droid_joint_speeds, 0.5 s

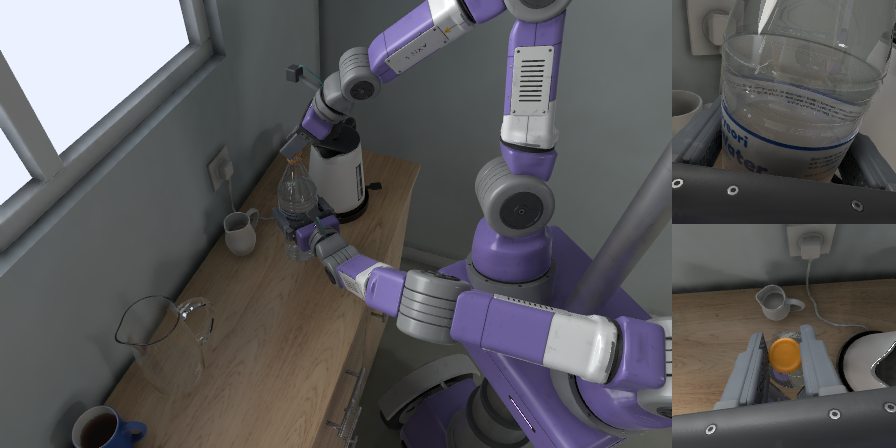R joints 27 -11 -18 129 140 -13 21, 307 -507 330, 48 -37 -80, -61 -79 0, 30. L joints -39 103 27 61 129 34 -8, 305 -515 144, 9 -99 -11, -100 -9 0, 90. Torso joints 295. Camera 548 234 951, -28 -61 -74, -91 42 0

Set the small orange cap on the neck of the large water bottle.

[0.03, 0.01, 0.05, 0.00, -0.04, 0.00, 0.06, 1.00, 0.00, 0.00, 0.00, 0.00, 0.00, 0.00, 0.00, 0.15, 0.000]
